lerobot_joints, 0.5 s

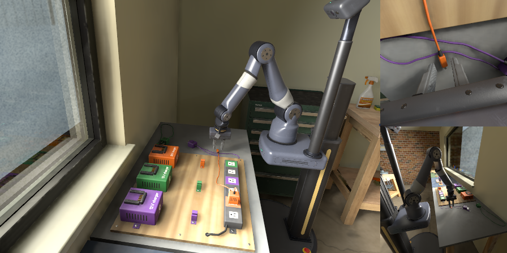R joints -21 40 106 -18 37 117, 414 92 35, 2 -19 -98, 99 14 0, 30. Torso joints 538. Base. Camera 447 1289 693, 10 -91 -41, -99 -13 4
{"j1.pos": -20.9, "j2.pos": 40.0, "j3.pos": 106.4, "j4.pos": -17.5, "j5.pos": 37.4, "j6.pos": 117.4, "grip.pos": 27, "t1.pos": 537.8, "forward.pos": 0.0, "left.pos": 0.0, "turn_left.pos": 0.0}

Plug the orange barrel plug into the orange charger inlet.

{"j1.pos": -20.3, "j2.pos": 40.5, "j3.pos": 106.4, "j4.pos": -17.1, "j5.pos": 36.7, "j6.pos": 116.5, "grip.pos": 17, "t1.pos": 537.8, "forward.pos": 0.0, "left.pos": 0.0, "turn_left.pos": 0.0}
